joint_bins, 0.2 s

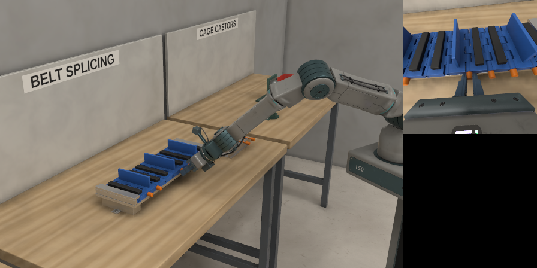R joints 10 64 -31 82 127 -4 98, 651 -436 54, 33 -63 -70, -88 -47 0, 12. Torso joints 601. Base. Camera 1429 898 802, -50 -79 -36, -85 53 0

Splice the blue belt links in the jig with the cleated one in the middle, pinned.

129 127 130 128 128 127 127 65 128 128 128 128
